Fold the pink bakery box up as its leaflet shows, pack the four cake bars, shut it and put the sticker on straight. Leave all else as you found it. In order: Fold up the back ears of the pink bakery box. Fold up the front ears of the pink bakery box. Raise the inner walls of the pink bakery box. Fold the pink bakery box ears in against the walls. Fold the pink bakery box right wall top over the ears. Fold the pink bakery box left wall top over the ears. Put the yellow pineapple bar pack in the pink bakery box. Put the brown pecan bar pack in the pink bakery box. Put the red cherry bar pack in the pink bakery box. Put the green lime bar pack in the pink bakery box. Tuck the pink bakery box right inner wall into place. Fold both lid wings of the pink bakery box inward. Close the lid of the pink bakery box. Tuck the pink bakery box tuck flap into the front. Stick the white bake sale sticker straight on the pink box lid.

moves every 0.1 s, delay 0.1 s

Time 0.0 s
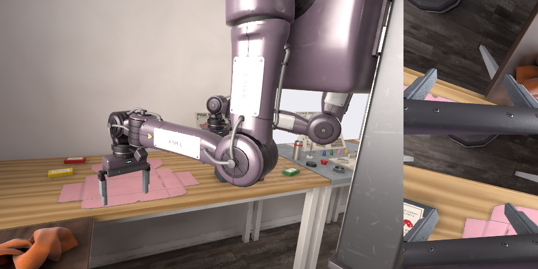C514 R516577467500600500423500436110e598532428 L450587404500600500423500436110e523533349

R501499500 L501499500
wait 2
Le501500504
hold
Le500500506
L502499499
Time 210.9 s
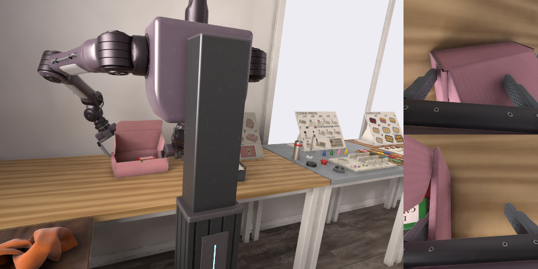C514 R466608540472577558590500544110e533500536 L403593530553584510577447536110e376497456

hold
hold
R500501499
R498501499e503508499
R496501497e503511498
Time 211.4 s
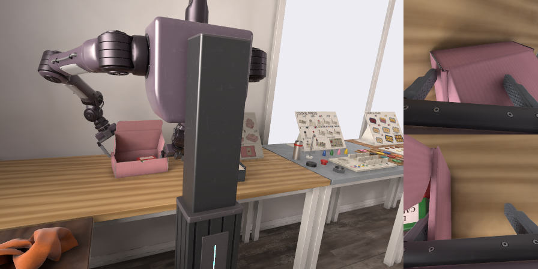C514 R466608540471577557590501544109e534501536 L403593530553584510577447536110e376497456

R496501497e502510498
R495501496
R495501496
hold
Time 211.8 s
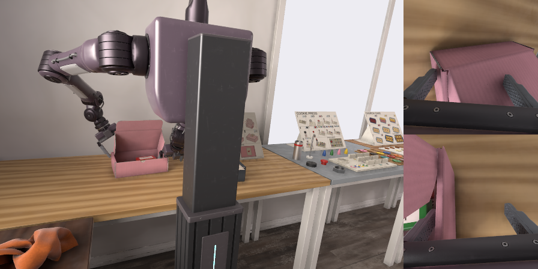C514 R463608539471577558590501544109e534504536 L403593530553584510577447536110e376497456

R500500498
R503495498
R506489495
R510479488
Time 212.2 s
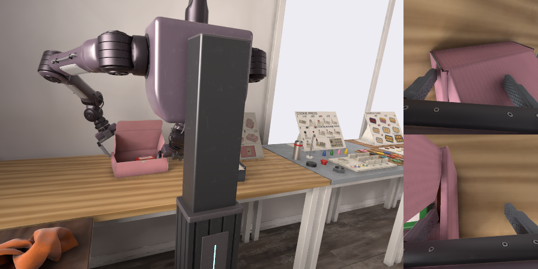C514 R463606539472577557590500544110e535503536 L403593530554584510577447536110e376497456

R515472479
R517467474
R515468475e514513497
R509480485
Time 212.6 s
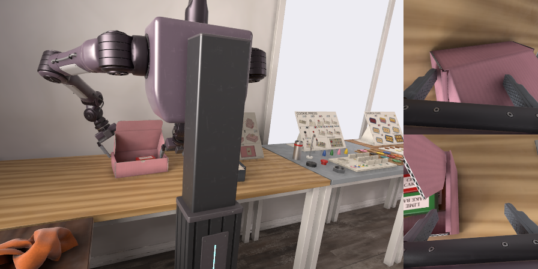C514 R469596531471577557590500544110e542505536 L403593530554584510577447536110e376497456

R503493495
hold
hold
R517490500500500500476
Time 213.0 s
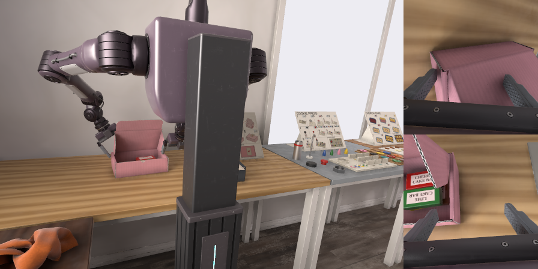C514 R470591527472577557590500544110e544508535 L403593530554584510577447536110e376497456

R531479501499502500500e526486503
R529472504492510501500e517480503
R520469507486519501500e500467506
R509469508482526500500e488453508
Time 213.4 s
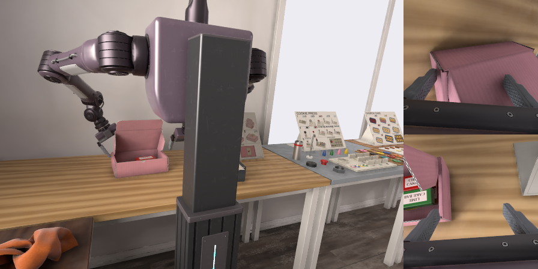C514 R481581529476581553594505534090e551498537 L404593530553584510577447536110e376497456

R500471506479529500500e486447505
R496472505477530501500e492446500
R495471505477530501500e497448496
R495469505477530501500e498451492
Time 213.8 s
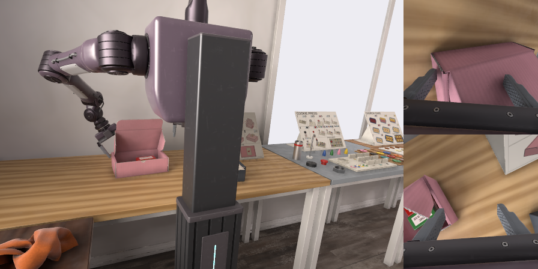C514 R481569532494595531599510489086e547475538 L403594530554584510577447536110e376497456

R494470504477530502500e500458490
R489470503478530502500e499471492
R483472500478529502500e493486496
R465480491480526502500e477496499
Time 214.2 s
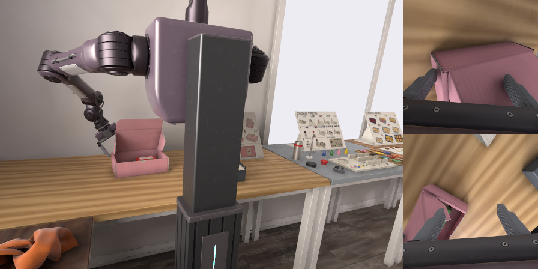C514 R477556534499600498583500444086e547461534 L403593530553584510577447536110e376497456

R447488483482524502500e461506501
R439492478483522501500
R438494477484521501500
R441503477486518501500
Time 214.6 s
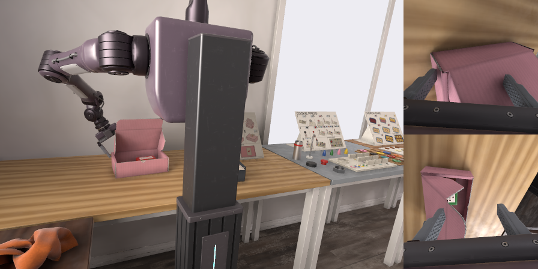C514 R453551527492596472557481420086e529467534 L403593530553584510577447536110e376497456

R447514479489515502500
R461523484494509502500
R478527490
R493524492
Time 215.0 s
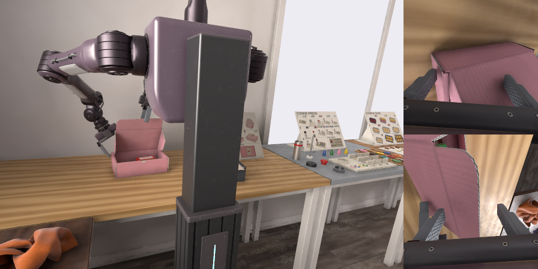C514 R432558518485591461542470415086e514477532 L403593530553584510577447536110e376496456

R503519491
R507514490
R507510490 L500499500
R506508491 L490496512
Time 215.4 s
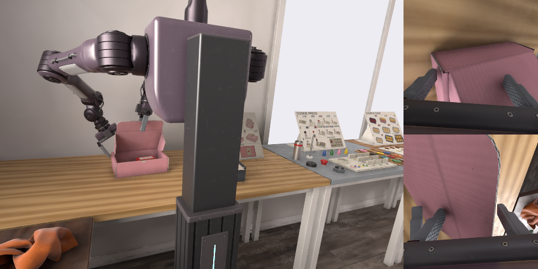C514 R432566515484591461543471414086e516482532 L403593530553584510577447536110e376497456

R506507492 L480494525500500501467
R504505495 L489497528501499505500
L505502525501497510500
L517506517501496513500
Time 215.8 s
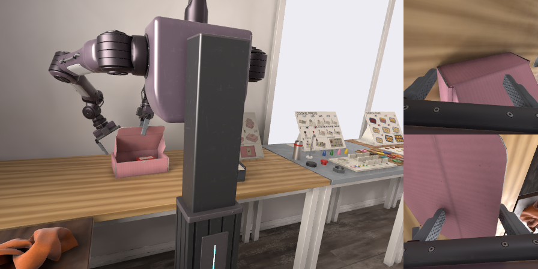C514 R433568512484591461543471414086e517483533 L398593540549587511579451537110e382496466

L524507510502495514500
L522507505502496512500
R502499498 L517505504502497509500
L510502503501498505500
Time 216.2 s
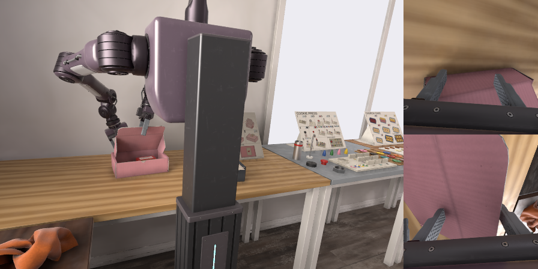C514 R433568512484591461543471414086e517483533 L406596545531594515584465541077e383497467

L504500500
hold
hold
R507508491 L506506492
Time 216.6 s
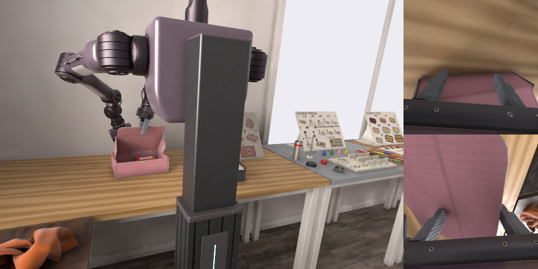C514 R433568512485591461543471414086e516483533 L408597546528595516585468542077e383497467

R512516483500499500500 L510512486501499500500
R513523481502499501500 L509513486
R510526483505500502500 L506510490
R509529486509500504500 L504506494
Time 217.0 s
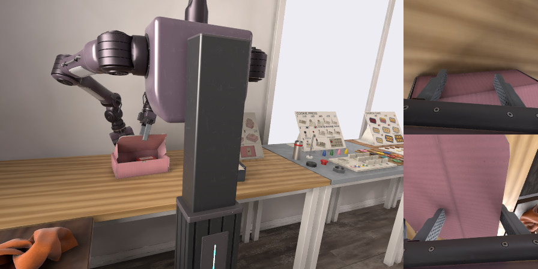C514 R437576506483592464544474414086e520489534 L411602541528594517584467543077e381499464

R507529489511500506500 L503502496
R504526495512500506500
R501522501513500506500
R500520503514500507500e498504499 L501499499
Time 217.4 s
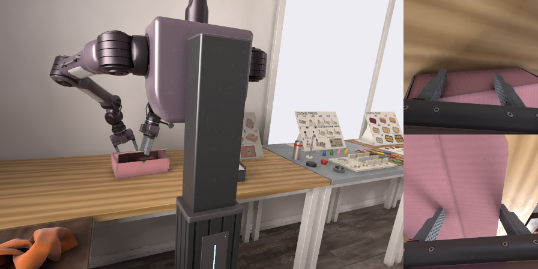C514 R439588502475595481546494411086e522494535 L411603540528594517584467543077e381500463

R499517505514501507500
R498512505512501506500
R498508506510501505500
R498506506510501505500
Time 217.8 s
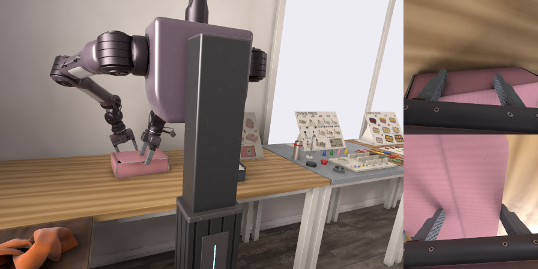C514 R439595502466594499545516412087e521495534 L411603541528594517584467543077e381500463

R498505506510501505500
R498502506510501505500
R498499508511501505500 L504500496499501500500
R496494509509501505500
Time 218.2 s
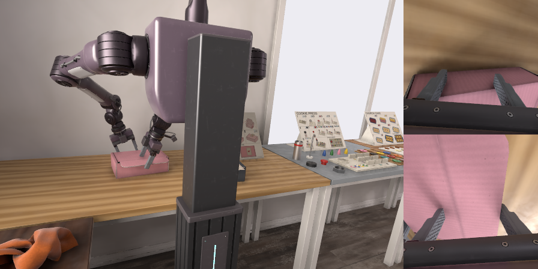C514 R438597503459591512544531415087e520497534 L411603541528594518584467543077e381500463

R495489512508501504500
R494486515507501504500
R492484517507501504500
R491484521506502503500e499489501
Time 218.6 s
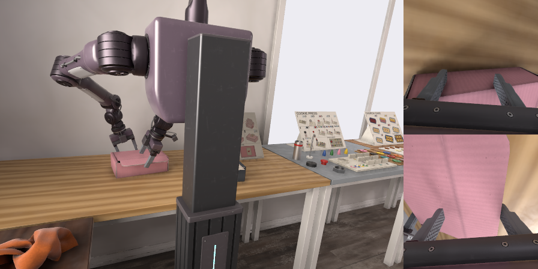C514 R438593504455588518543539419089e521495534 L410602542527594518584467543077e381500464

R489485524505503503507e499489501
R488488526506503503500
R490493523504502502505
R491499522500502500500
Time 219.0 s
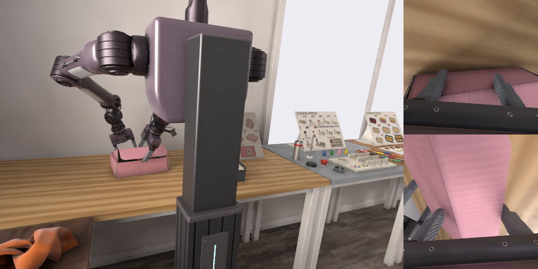C514 R434588511453585524541546421090e521491534 L410602542527595518584468543077e381500464

R491503521496502498500
R492507520492501496500
R493509518489501495500
R496509512
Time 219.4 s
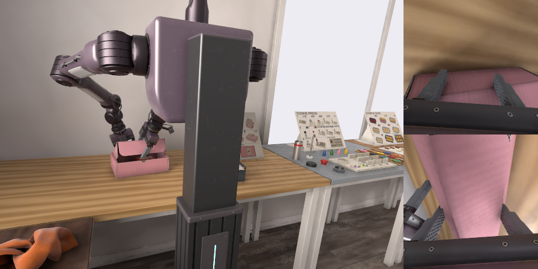C514 R431587518454586522542542419088e521491534 L411602541527595518584468543077e381500464

hold
R501505502496500498509
R501504501497500499490
R502503500497501499497
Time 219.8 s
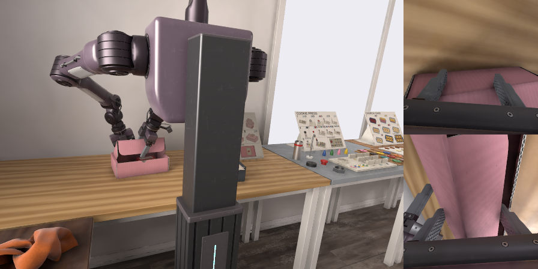C514 R430589520456588518542538418087e521491534 L411602541528594517584467543077e381500463

R502502500497501499490
R502503499497500498505
R503505498497500498507
hold
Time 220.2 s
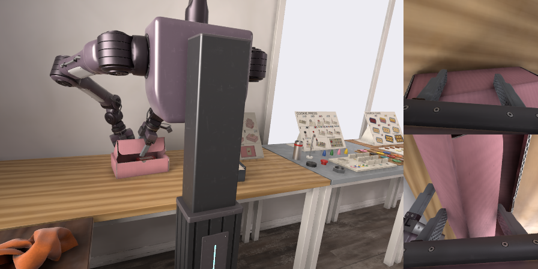C514 R430589520456588518542538418085e521492534 L411603540528594517584467543077e381500463

hold
hold
R501500501498500499497
hold
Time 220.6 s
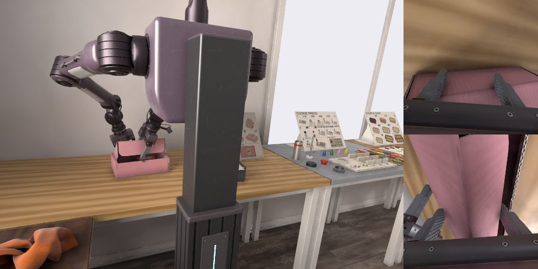C514 R430589520456588517542537417086e521492534 L411603540528594517584467543077e381500463

hold
R502503500493501496500e497501499
R502506499487501494500
R503508498487500494496
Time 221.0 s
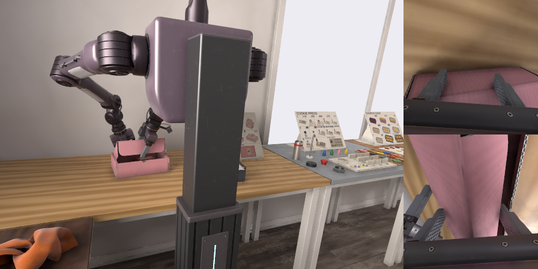C514 R430589520459590513543532415087e521492534 L411603540528594517584467543077e381500463

R504509495489500495508
R504507495492500496500
R504507495495500497500
R503505497496500498500
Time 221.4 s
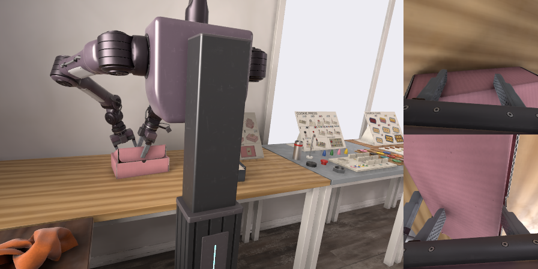C514 R431592518464593502544519413086e520493534 L411603540528594517584467543077e381500463

hold
hold
hold
hold
R505501493496500497507
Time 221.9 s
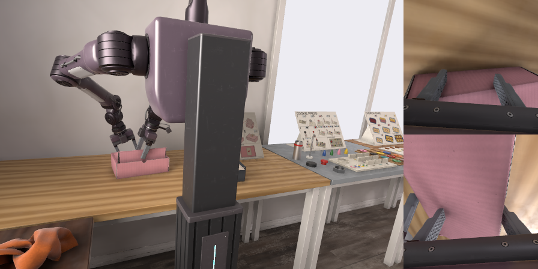C514 R431592518464593501545518412086e521494534 L411603540528594517584467543077e381500463

R507500488493500496524e497499499
R506499489
hold
R501500499498500499500
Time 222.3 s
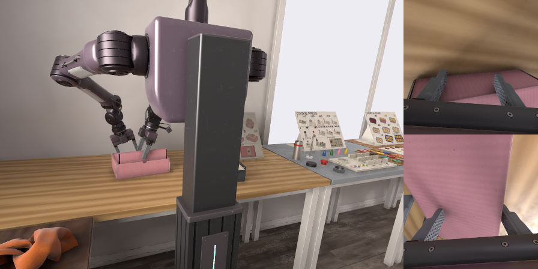C514 R432592515467594496545512412095e520493534 L411603540528595516585467542077e381500463

hold
hold
R502499499499500500500 L501498500
R502500497496500498500 L499496504
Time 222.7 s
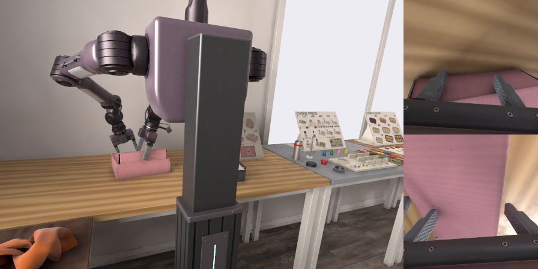C514 R432592515468595495545510411110e520493534 L411603540528595516585467542077e381500464

R503501496492500496500 L496492507
R503504496490500496500 L490479507
R502507497491500496500 L483466503
R502507498493500496500 L479460496
